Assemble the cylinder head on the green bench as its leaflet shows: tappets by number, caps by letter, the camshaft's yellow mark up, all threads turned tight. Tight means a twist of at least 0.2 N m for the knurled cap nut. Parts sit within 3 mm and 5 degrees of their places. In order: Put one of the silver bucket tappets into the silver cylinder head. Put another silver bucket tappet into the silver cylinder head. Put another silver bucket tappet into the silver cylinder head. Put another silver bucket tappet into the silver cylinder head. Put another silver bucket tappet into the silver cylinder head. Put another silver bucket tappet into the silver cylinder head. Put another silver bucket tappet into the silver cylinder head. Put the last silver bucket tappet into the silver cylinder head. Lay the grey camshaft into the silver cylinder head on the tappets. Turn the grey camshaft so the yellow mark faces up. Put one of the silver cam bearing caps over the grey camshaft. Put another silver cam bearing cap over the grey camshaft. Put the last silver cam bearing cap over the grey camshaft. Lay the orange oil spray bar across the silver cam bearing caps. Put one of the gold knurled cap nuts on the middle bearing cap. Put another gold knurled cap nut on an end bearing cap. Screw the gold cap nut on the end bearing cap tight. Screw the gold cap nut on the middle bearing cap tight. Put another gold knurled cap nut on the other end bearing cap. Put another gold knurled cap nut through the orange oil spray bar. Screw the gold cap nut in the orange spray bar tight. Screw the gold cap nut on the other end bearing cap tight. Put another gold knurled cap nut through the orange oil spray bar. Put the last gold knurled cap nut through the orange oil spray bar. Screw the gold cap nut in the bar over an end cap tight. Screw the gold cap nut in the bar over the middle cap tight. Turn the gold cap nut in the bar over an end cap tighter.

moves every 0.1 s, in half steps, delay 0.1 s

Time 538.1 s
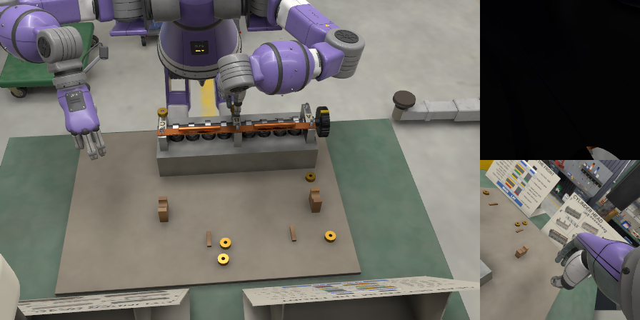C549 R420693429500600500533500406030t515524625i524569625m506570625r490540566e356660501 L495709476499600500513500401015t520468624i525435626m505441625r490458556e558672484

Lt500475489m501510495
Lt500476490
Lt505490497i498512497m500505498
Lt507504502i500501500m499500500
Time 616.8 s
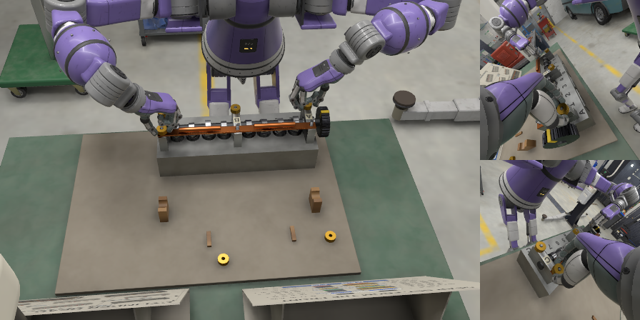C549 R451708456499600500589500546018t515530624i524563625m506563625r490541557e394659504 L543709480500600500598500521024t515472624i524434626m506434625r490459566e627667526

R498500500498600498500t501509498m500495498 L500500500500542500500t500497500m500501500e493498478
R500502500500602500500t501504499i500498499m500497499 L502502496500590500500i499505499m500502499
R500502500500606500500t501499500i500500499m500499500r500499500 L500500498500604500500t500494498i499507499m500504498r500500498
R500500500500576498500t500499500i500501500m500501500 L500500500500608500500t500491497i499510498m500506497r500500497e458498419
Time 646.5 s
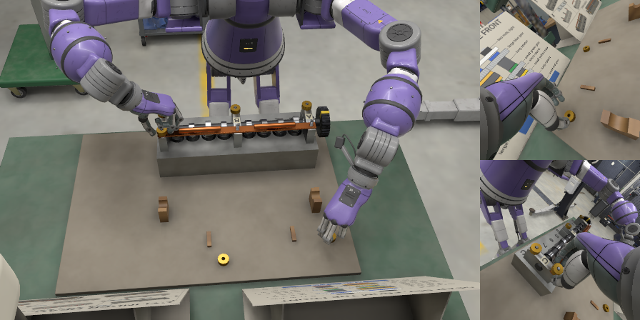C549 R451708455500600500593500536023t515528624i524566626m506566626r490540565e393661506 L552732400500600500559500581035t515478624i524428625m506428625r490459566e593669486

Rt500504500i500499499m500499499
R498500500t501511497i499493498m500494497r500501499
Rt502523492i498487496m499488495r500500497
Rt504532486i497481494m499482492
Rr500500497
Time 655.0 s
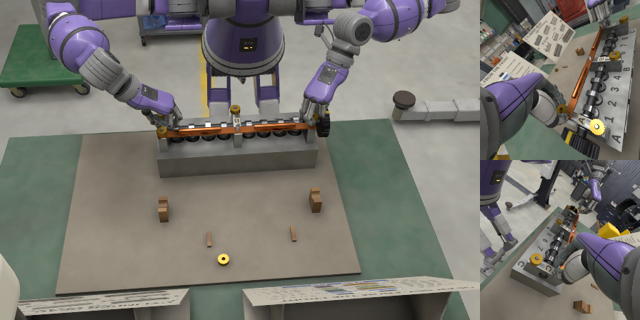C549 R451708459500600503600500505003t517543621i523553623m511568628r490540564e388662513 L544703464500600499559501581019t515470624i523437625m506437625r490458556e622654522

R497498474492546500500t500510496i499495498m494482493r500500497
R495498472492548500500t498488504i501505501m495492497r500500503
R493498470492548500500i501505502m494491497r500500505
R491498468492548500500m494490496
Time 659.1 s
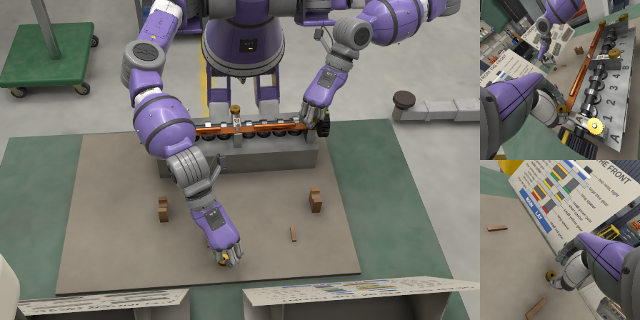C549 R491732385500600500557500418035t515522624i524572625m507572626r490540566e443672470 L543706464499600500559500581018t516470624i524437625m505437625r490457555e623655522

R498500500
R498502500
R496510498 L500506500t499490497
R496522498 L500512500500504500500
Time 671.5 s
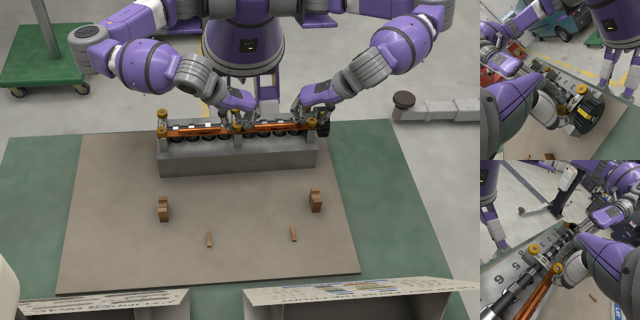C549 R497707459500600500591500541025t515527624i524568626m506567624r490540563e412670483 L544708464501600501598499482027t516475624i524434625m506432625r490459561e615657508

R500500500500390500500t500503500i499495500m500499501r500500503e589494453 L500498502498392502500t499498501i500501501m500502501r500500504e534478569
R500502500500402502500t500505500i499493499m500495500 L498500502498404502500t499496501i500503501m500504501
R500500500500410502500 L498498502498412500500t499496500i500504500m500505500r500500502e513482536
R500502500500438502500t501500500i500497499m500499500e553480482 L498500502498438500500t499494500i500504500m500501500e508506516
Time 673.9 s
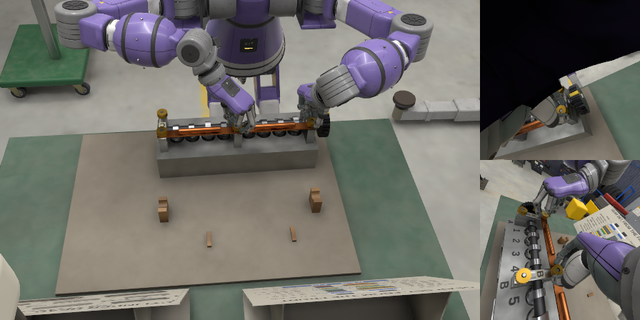C549 R498707459500600500588500453023t515527624i525565626m506565625r490542557e404659492 L544707464499600500519500402019t517472625i523439625m507436625r490457556e598665490

R498500498500398500500i500503500e525564465 L494500500500490498500t498501500i500498500m500497500e502486504
R500502500502390500500t500499500i500503500r500499503 L500502502500424498500t499501499i500498499m500497500
R504498498502384500500m500501500r500499504 L506498500500390500500t499502499i500497499m500496500e569498548
R504500500502382500500r500499504 L506502502500382500500i500497500
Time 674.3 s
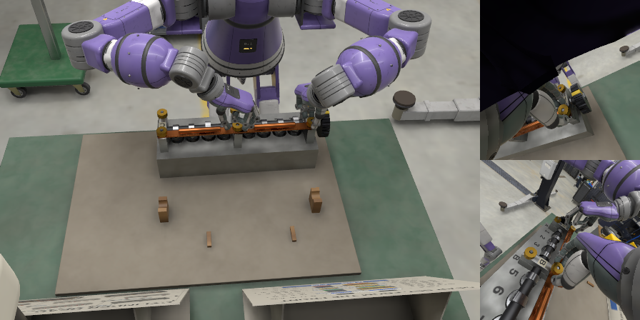C549 R497707459500600500597500522027t515525624i525569626m506567625r490541558e409669486 L543707464501600500534500406025t516475624i524436625m507433625r490457556e597663489

R502498500500384500500i499500500m500501500r500499505e590508445 L502500502500382500500e582498568
R500500500500382500500t500504500i499494499m500497500r500499506e597494449 L500500502500382502500i500498501r500502504
R502500500500384502500t500505500m500496500 L502498502500384502500i500498500r500501505
R502500500500410502500i500494500e577478472 L504502502500384502500i500498500r500501505e561490584
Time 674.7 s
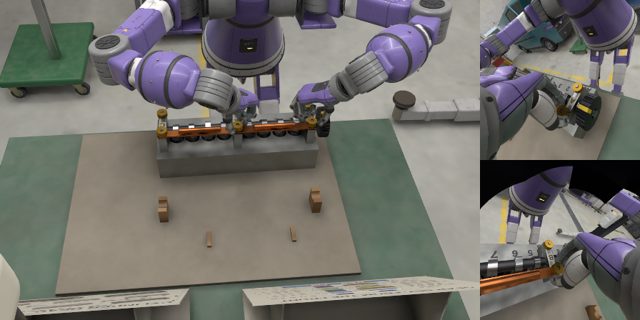C549 R497707459501600500549499587025t515527624i524567625m506567625r490540565e426671475 L543708464501600500593499462029t516476624i524433625m507431625r490458558e612663503

R500498500500488502500t500504500i500501500m500501500e508472500 L502498502498384502500r500501506
R496498500500566504500t500503499i499498499m500499500r500500499 L498498502498390502500t499498500i500503500m500503500r500501505e536474571
R494502500500598502500t500506498i499495498m500498499r500500497 L494500502500396502500t499496500i500504500m500505500r500501504
R498500500500596500500t501509497i499493498m500495498e419494540 L496498502498406502500t500497501i500504500m500505500
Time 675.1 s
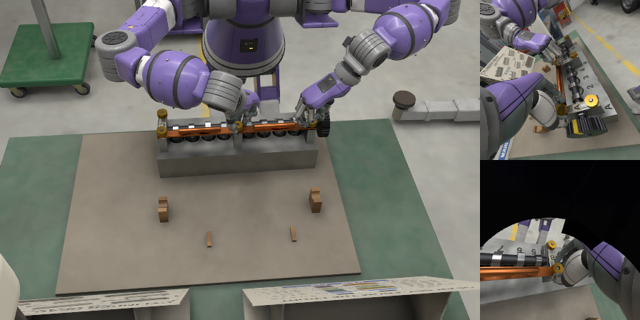C549 R497707459500600500552500585020t515530624i524567625m506566625r490540566e430668474 L544708465500600501591499541027t515475624i524433625m507432625r490460565e622659519

R500500500500592500500i499494499r500500497 L500500500498448502500t500497501i500504501m500501500
R500498500500592500500t502509498i499494499m499495499r500500497 L502500500498516500500t500497500i500504500
R500500500500590500500 L502502500500568498500t500499500i500500499m499503499e495534476
R500500500500596498500m500496499r500500497 L502500498500592500500t500496499i500501499m499505499r500500499
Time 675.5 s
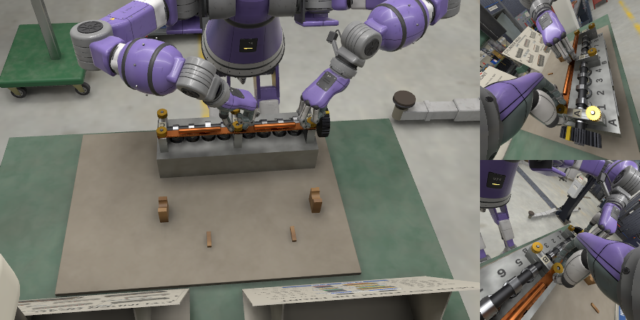C549 R497707459499600500593501536018t514531624i524565625m506564625r490540562e415667482 L544707465500600500583500556021t515471624i524437626m507433626r490460566e624657522

R500500502500598498500m500497499e451460547 L502500498502600500500t501492498i499503499m500507498r500500497
R500498502500600498500t501504499i499498500m500499500r500500499 L500500498500602500500t501490497i499505499e466518437
R502498502500598500500t500501500i500501500m500501500r500500502e487450526 L500500498500598500500m500506498r500500497
R502500502500576498500t500499500i500501500m500502500r500500502 L500500500500592500500t498489497m500506498r500500497
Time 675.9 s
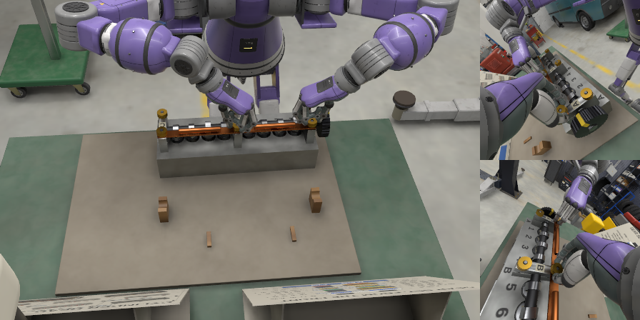C549 R497708459500600500595500468019t514530624i524565626m506563625r490540559e405660491 L544708465500600500599500490017t517470624i523439625m506436625r490460563e619663512

R502498502500514498500t501499500i500502500m500503500 L498500498500592500500
R500502500500450500500t502499499i500503500m500503500 L498502498500592500500r500500497
R498500496500414502500m500503500e511558476 L496500498500594498500t498489497r500499497e436502438
R498500496500400500500 L496500498500602498500
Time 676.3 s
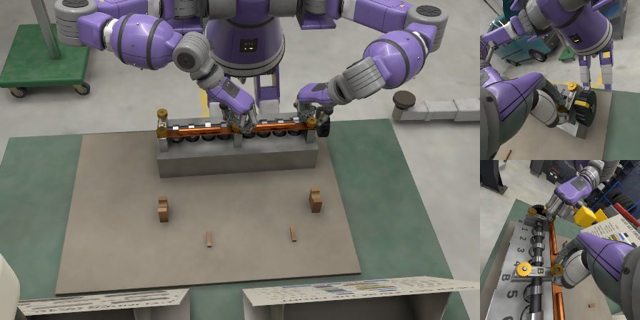C549 R497707459500600499595500470024t515527624i524568625m506566625r490540561e404658492 L544708464499600500573501431017t517470624i523439625m507436625r490460560e609665499

R498502500502390500500 L494500500498610498500t498494499i500501500m500502499e424488444
R500498500502384500500t500499500r500500502 L494500500498616498500t499499500i500501500m499500500r500501502e423464454
R502500500502382500500t500498501m500501501r500500503 L494500500500574498500t499500500i500499500m500499500e447440478
R502500500502380500500r500500503 L496500500500490498500t498501499i500498499m500497500e496448508
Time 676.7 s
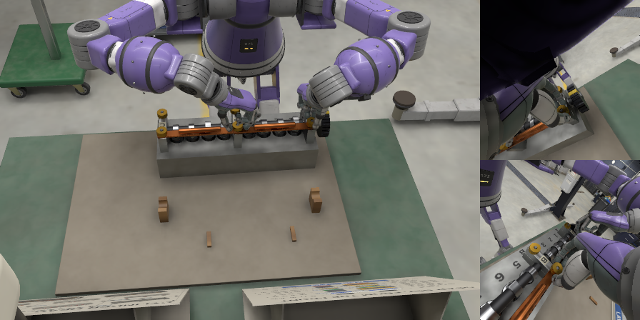C549 R497707459500600499589500546026t515527623i524569625m506567625r490540562e412667483 L544707464499600500505500400020t519472625i524439625m506437625r490460559e596663489

R502500500502384500500t500503501i500495500m500496501r500500503e600514447 L500500500498416498500t498500499i500498499m500496500
R504498502500384502500t500505500i500497500m500495500 L506500502498388498500t498500499i500498500m500496500e570492550
R502502502500424502500t500505500i500499500m500494500 L506502502500382500500t500501499i500497500m500497500
R500496500500514502500t500502499i499498499m500499499 L502496502500382500500t500501500e576490572
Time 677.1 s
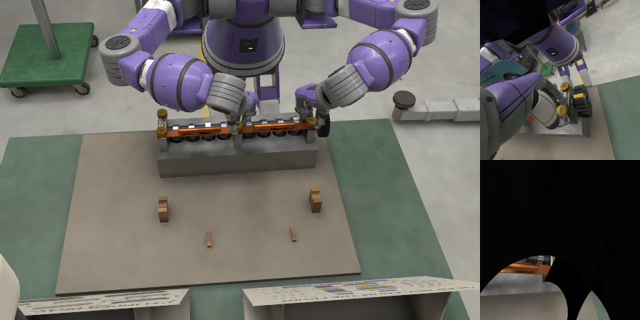C549 R498707459501600500528500596021t515529624i524567626m506565626r490540566e432670473 L544708464500600500557500418026t517475624i524436624m506433625r490460560e601657493

R494502500500584504500t501505499i499495499m500498499r500500499 L500502502500382500500i500498500r500500501
R494500502500612502500t501508498i499493499m500497498r500500497e407498543 L498500502500384500500t499500501i500498501r500500503e567488586
R498498502500614500500t501509498i499494499m500495498 L502500502498386500500i500498501r500500504
R498500500500608500500r500500497 L502500502498392500500t499500500r500500504
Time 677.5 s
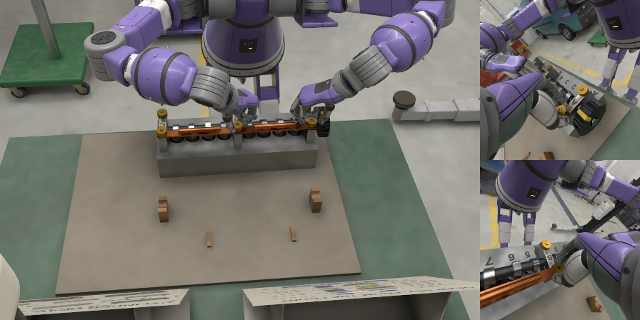C549 R497708459500600499574501567018t514531624i524565626m506564625r490540564e423670477 L543708465501600501599500487029t516475625i524432625m506431625r490460562e615655509

R498500500500602498500t502510497i499494498m500494498r500500497e428482552 L500500502498398502500t499496500i500502500m500503500r500500503e530476565
R500498500500596498500 L498498502498404502500t499494500i500505500m500505500
R500498502500588498500r500501497 L498498502498414502500e509484532
R500500500500586498500t501506498i500497499m500497499r500500499 L500500500498442502500t500496500i500505500m500499500e510514514
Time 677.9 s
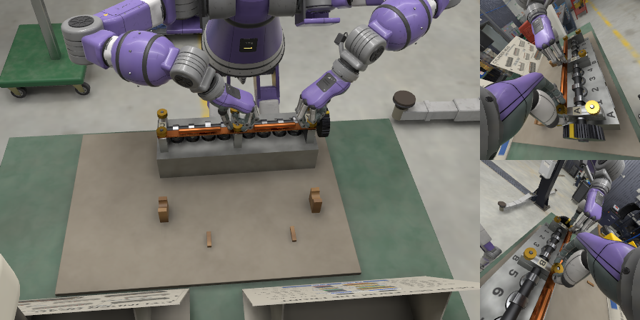C549 R497708459499600500600501503018t515531624i524565625m506563625r490540561e408666486 L543708465500600501584500555022t515471625i524435625m506433626r490460566e621650522

R502498500500586498500t500501500i500499500m500499500r500500501 L502500498498506500500t500497499i500500499m500502499e512546494
R502498502500586500500t500499500i500501500m500501500 L504500498500560498500t501493498i500501499m500505498r500499498e505564474
R502498500500536500500t500499500i499502500m500502500 L504500498500586500500r500500497e497560464
R500500498500468500500t501499500i500503500m500502500 L502500498500594500500t499493498i499503500m500506498r500500497
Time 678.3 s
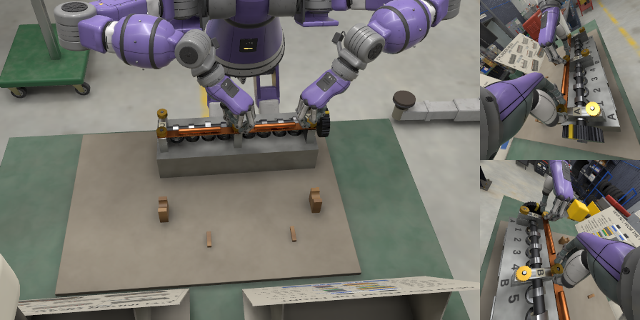C549 R497707459500600500585500447021t514529624i524565625m506564625r490540561e404661491 L544707465500600501589499545018t517468624i524437625m506433625r490460565e623657521

R500502498502420500500t501499500i500503500m500503500e508542484 L498500498500596500500t498493498i499504499r500500497
R500502498502400500500t500498500e523564467 L498500498500602500500m500507498r500500497
R500502498502392500500 L498502498500606500500t498492497m500505498r500500497
R500500498502384498500m500501500r500500502 L498500498500614500500t498491497i500501500r500500497
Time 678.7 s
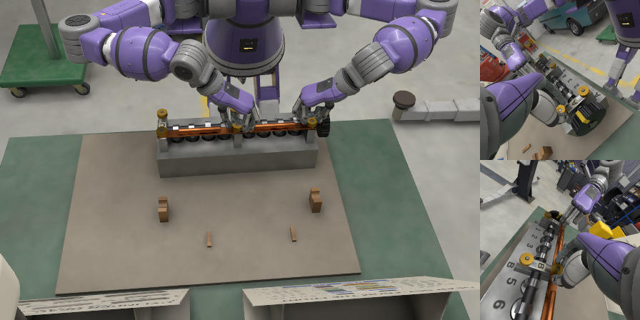C549 R497708459499600500600501500026t515527624i524569625m506567625r490540561e406667488 L544708465500600500597500477017t516469624i523439624m507435625r490460561e618663510

R500498498502382498500t500499500m500501500r500500503 L496500498500618500500t498490497r500499497
R502500500502384500500m500501500r500500504e588508445 L494500498500618498500e420492426
R502500502500384502500t500504500i500497500m500497500r500500503e597492449 L494500500500616498500t498493498m500502499
R500500502500382502500t500505500i500495500m500495500 L494500500500618498500t499498500i500500499m500501500r500501501e418476446
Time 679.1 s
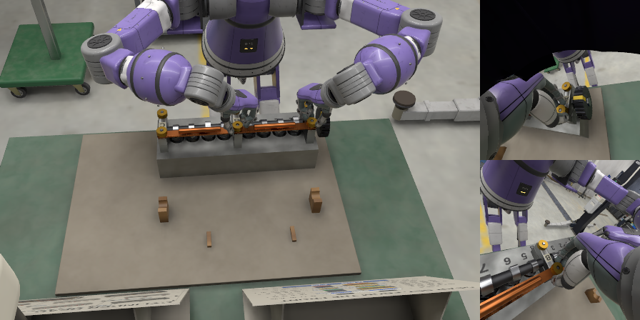C549 R498708459501600500568500574027t515526624i524569625m506568625r490540565e420673478 L544708464499600500549500413018t517470624i523438625m507436625r490459558e604665495

R500500500500404500500m500495500e579478470 L492500500500596498500t499500500i500499500m500499500
R500500500500484502500t501501500i500499500m500500499e514476496 L494500502500516496500t498500499i500498500m500498500
R496500500500564502500t501504499i499498499m500499499r500500499 L498500502500434496500t498501499i500498500m500496500e537500523
R496498502500610502500t501508497i499495498m500497498r500500497 L502498502498390498500t499500499i500498500m500496500
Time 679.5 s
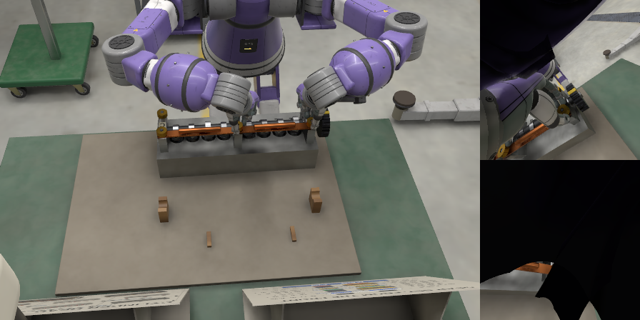C549 R498708459500600500535500593021t515530624i524567626m506565625r490540566e434669472 L543708464500600501513501401023t517474625i524437625m507435625r490460559e594663487

R498498502500608500500t501509497m500495498 L502500502500394500500i500498500m500498500e570498552
R500498500500566498500t501509498i499494499m500494498r500500497 L502500500500434500500
R500498500502528498500i499495499r500500497
Rt501508498i499496499m500496499
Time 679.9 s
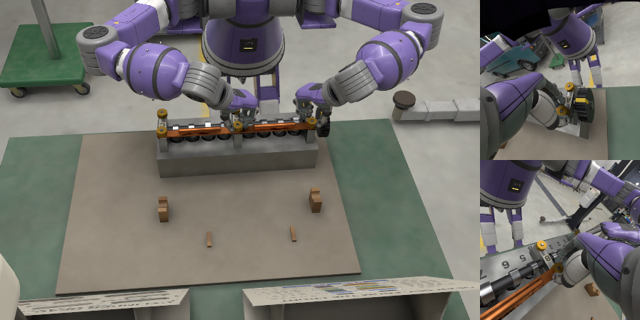C549 R497708459500600499581500558018t515531624i524565625m506564625r490540562e418668479 L543707464500600500567500425027t516475624i524435624m507432625r490460559e605662496

Rt501506498i499498499m500497499r500501497
R500498500500510500500i499497499r500501497 L500500502500490500500
R500500500498550500500 L500500502500448500500t500499500
R500500502498590502500r500501498 L502500502500408500500e560494560
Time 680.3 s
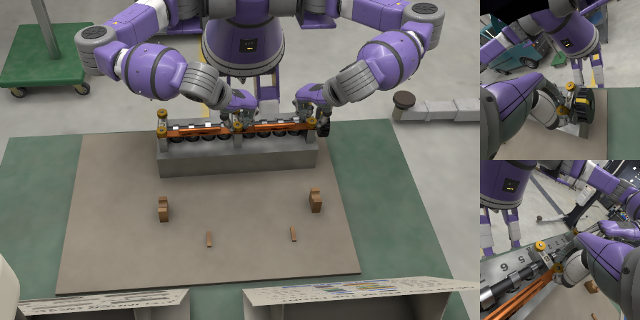C549 R497708459500600500585500552019t515531624i524566625m506564625r490541558e417669480 L543708464500600500571500430026t517474624i524435624m507432625r490460559e606662497

R498498504500610500500 L502498502500390500500
R500498504500608498500t501505499m500498500 L502498502498392500500
R500498502500604498500t501502500i500499500m500499500 L500500502498396502500t499501500i500499500r500500503e548490575
R502498502500600498500t501500500i500501500m500501500r500499501 L500500502500398502500i500498501m500500501r500500505
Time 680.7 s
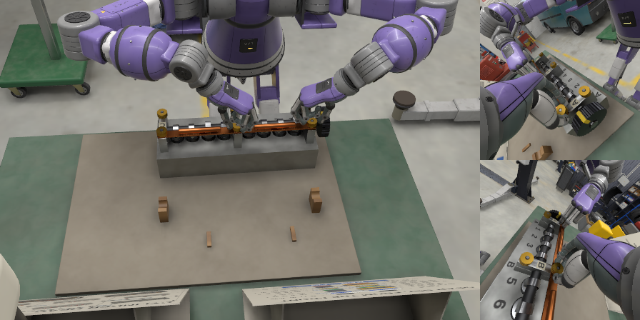C549 R497708459499600500598501480019t514531624i524566625m506563625r490542557e406665489 L544708464501600500600499498025t517473624i524435624m507432625r490460559e618661510

R502498502t501499500i500502500m500502500 L500498502500404502500t498497501i500502501m500504501r500500507e524476553
R502500502500488500500t502499500i500503500m500503500e498496500 L500498502498408502500
R500500498500434500500i500502500 L498498500498420502500t499496500i500505500m499500500
R500500496500412500500i501500500e517548475 L500500500500474500500i500501500m499503499
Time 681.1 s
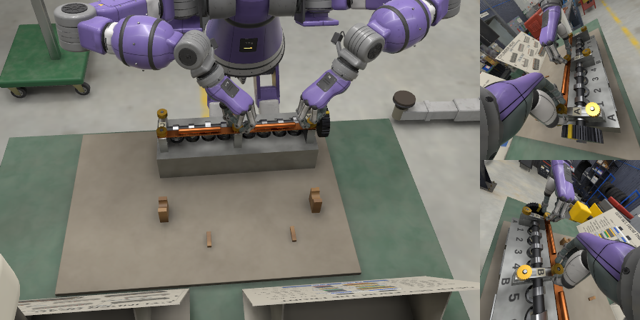C549 R497707460500600500592500460024t514528624i524568625m506566625r490541558e404661491 L544707465500600500580500560022t515471625i524436625m507432626r490460566e623657522

R500502498500410500500t500500499i500499500e529562465 L502502500500540500500t501495498i500502499m500505498r500500498e500532488
R500502498500406500500t500499500m500501500r500500502 L502502498500584500500t501492498i499503499m500507498r500500497e497558468
R502500498500396500500t500497500i499500500m500502500r500499505 L502502498500604500500t501491498i499504499r500500497
R502500498500386500500i500501500r500499506 L500500498500614500500t499491498m500506498r500500497
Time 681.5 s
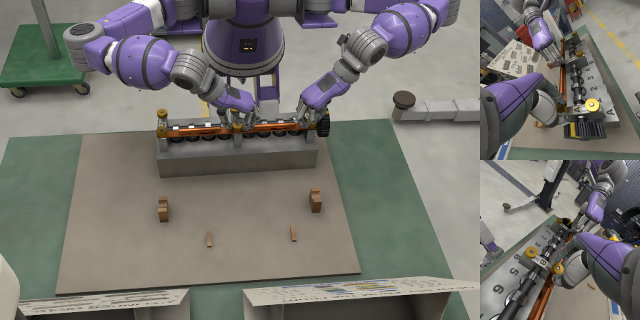C549 R497707459500600500597500524024t515528624i524568625m506567625r490541559e409670485 L544708465500600500594500535018t516469624i523437625m506434625r490460564e623661520

R502500498500380500500e594504443 L500500498500618500500r500500497
R500502498500382502500t500503500i500497500m500496500r500500504e597488451 L498500498500618500500t499490497i500504499m500507498r500500497
R500500500500384502500 L496500498500618500500m500506498r500500497
R500500500500418502500i500496500m500496500e567476476 L496500498502616500500
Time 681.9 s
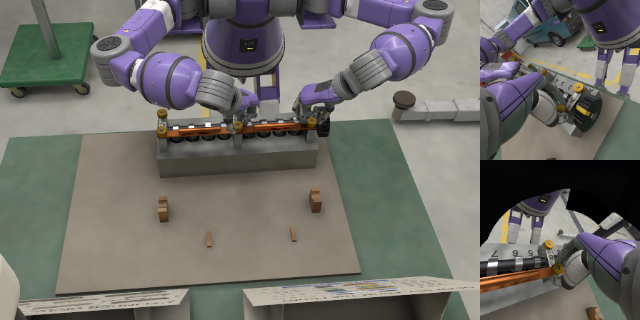C549 R498707459501600500547499588024t515527624i524567625m506566625r490540565e426672475 L544708464500600500589500454018t516469624i523438625m506435625r490460560e615665506

R498500500498502502500t500503500i500501500m500501500e498472502 L496500498500618498500t498489497r500499497
R494500500498578504500e433482528 L494500500500616498500t499493498i500501499m500503499r500500499e420488438
R492502500500612502500t500503501 L492500502500616496500t500499500i500501500m500501500r500500501e423466452
R496502500500618500500t501501500i500497500m500498500 L492500502500582496500t499500500i500499500m500499500e445464472
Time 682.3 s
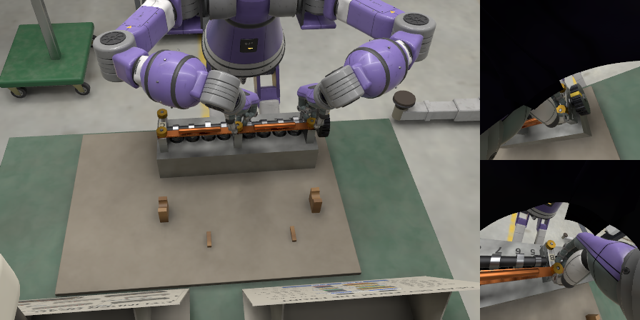C549 R497708459500600500556500583022t515530624i524568625m506566625r490540566e428668474 L544708464499600501526501403018t518471624i524439625m506436625r490460558e600665491

R498498502498620500500t501505498i500495499m500495499r500500498 L496500502500500498500t498500500i500498500m500497500e494478500
R500500504500616500500t501509497i499493499m500494499r500500497 L500500502500424498500t498500499i500498500m500496500e543500527
R502498502500612498500m500494498 L504500500498394498500t499500499i500498500m500496500
R500498500498606498500t501506498i499496499m500496498e453460547 L504500500500394498500t501501499i500497500e570500552
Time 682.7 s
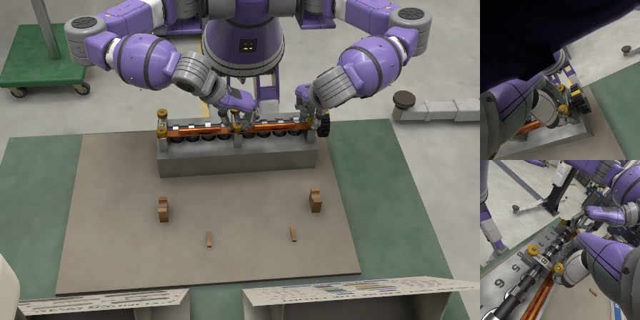C549 R497708459499600500599501515018t515531624i524565625m506564625r490540564e411666485 L543708464500600500535500406025t516475625i524436625m506433625r490460559e597661490

R500498500498598498500t500503500i500499500m500499500r500500501 L502498500500400500500
R502498502500594498500t500500499i500502500m500502500 L502500502500404500500
R502500500500554498500t500499500i500502500m500503501 L502502502500406500500e562496564
R502500500500484500500t501499500i500503500m500503500r500500501 L502500500500404500500t499500500i500498500r500500503
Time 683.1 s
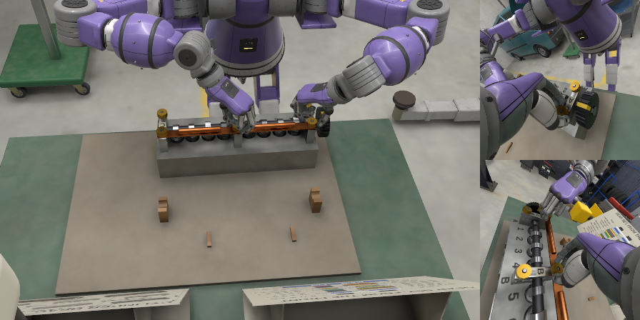C549 R497708459500600500586500449021t514529624i524566625m507565625r490540564e404658492 L543708465500600501587500451028t517475624i524434625m506431625r490460559e610662501

R500500498500428500500t501499500m500503500e504538486 L502498500498404500500r500500505
R500500498500404500500e517562469 L502500500498400500500r500500505e542486569
R500500498502394500500 L500500500498394500500t499499500i500501500m500502500r500500504e534470569
R500500500502396500500t500499500 L500498502500398502500t499496500i500503500m500505500
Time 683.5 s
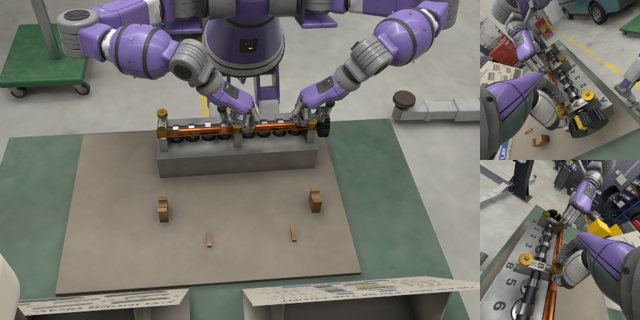C549 R497708459499600499600500496025t515528624i524569626m507568625r490540565e406664489 L544708464501600500598499519029t516476624i524432625m506431625r490460564e620660515

R502500500502402498500t500498500 L500498502500404502500
R502500500502410500500r500500501 L498498502498436502500t500496501i500503501m500500499
R502500500500410500500t500498500e571506456 L500500500498502500500t500497500i500503500m500500499e504512500
R502500500500410502500t500500501i500498500m500499500 L502500500500560500500t500496500i500504500e501538482
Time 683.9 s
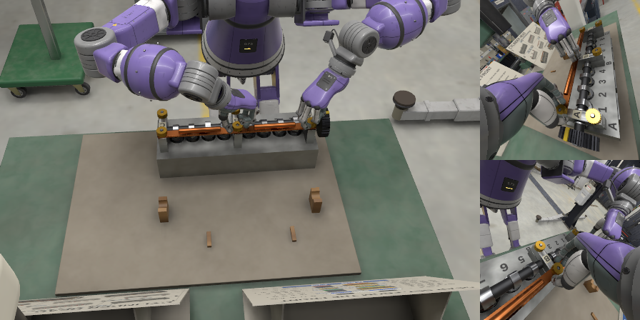C549 R497707459501600500580500561027t515526624i524569626m507569625r490540566e417670480 L543708465500600500574500567022t515471624i524435626m506433625r490460566e623655523

R502502500500402502500t500503501i500494500m500495500 L504502498500594500500t500498499i499501499m500503499e493556460
R502502500500394502500t500504500 L502502498500610500500t500494498i499502499m500505499r500500498
R500500500500452502500t500506500i500499500m500495500 L500502498500616500500t500491497i499504498m500507498r500500497
R498500500500540502500t500503499i499498499m500499499e470496511 L498500498500616500500
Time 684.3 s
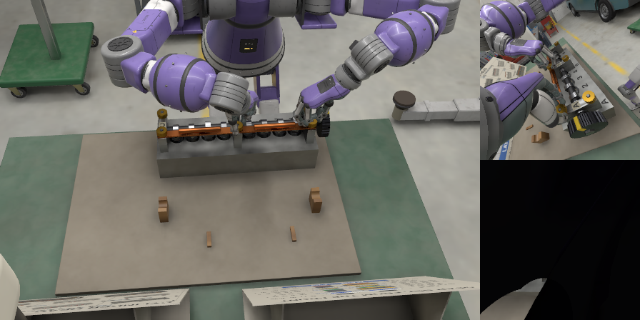C549 R498708459501600500523500597021t515529624i524566626m507565625r490540566e433671472 L544708465500600500600500506019t516469624i523437625m506434625r490460565e622664516

R494500500500598502500t501506498i499495498m500498498r500500498 L496500498500618500500r500500497
R496500500500618500500t501510497i499493498m499496498r500500497 L494498498500618500500r500500497e425504416
R498500500500620500500 L496500498500620498500i500502500m500503499e420488424
R498498500500616500500r500500497 L496500500500616498500t498491498r500500498
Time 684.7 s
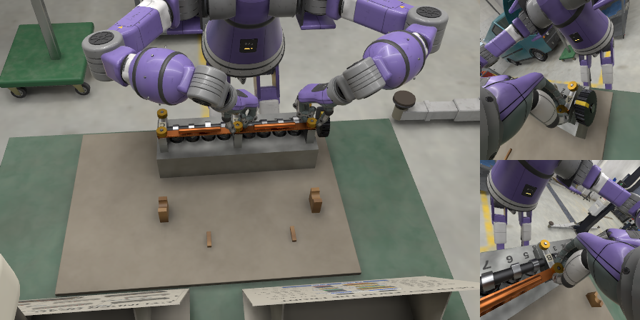C549 R497708459499600499579501562018t515531624i524565625m506564625r490540564e422670477 L544708464499600500572501430018t517470624i523439624m506436624r490460561e610666500

R498498502500614498500r500500497e428476556 L494498500500612498500t499496499i500501500m500501500r500500499e422484444
R500500502500610498500 L494500500500610498500t499500500i500500499m500499500r500500501e427462458
R500498502500606498500t501504499i499497500m500499500r500500499 Lt499500500i500498500m500498500e453454479
R500498502498600498500t501500500i500501500m500501500r500500502 L496498502500486496500t498501500i500498500m500497500
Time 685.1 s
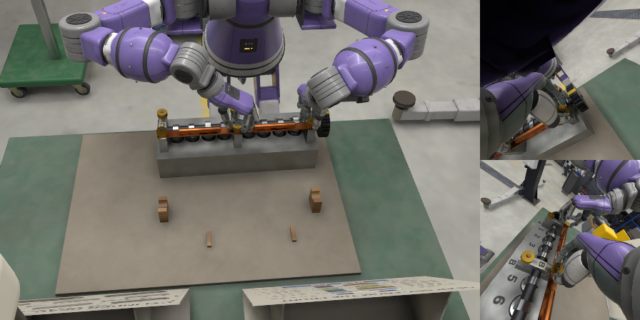C549 R497708459499600500599501488018t514531624i525565625m506563624r490540561e407666488 L544708464499600500502500400021t519472624i524438624m506436624r490460560e595662488

R502498502498582498500t500499500i500501500m500502500 L502502502500428498500t498500499i500498500e541490527
R502498502500514498500t501498500i500502500m500502500 L504500500500406498500
R502500500502446500500t501498500i500502500m500503500 L504500500500400498500
R500502496502406500500i500502500e515552476 L502500500500396500500e570498558
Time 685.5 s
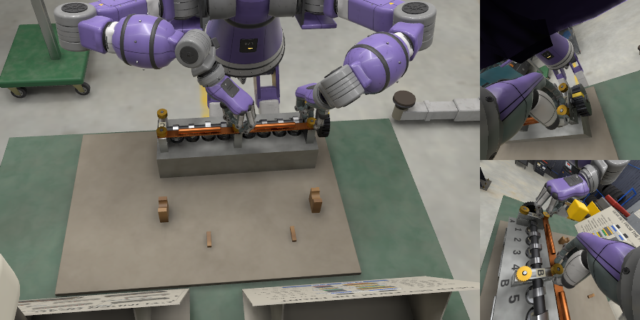C549 R497708459500600500590500457023t514528624i525567626m506565625r490540563e404661492 L543708464500600501548500412025t517475624i524435624m506433624r490460561e599659492

R500502498500394500500 L502500500498394500500t500498500
R500502500502390500500t500498500m500501500r500500501 L502498502500390500500e570494578
R502500500502384500500i499501500m500501500r500500502 L502500502500384500500
R502498500502384500500t500498500m501502501r500500503 L502500502500384500500e559486586
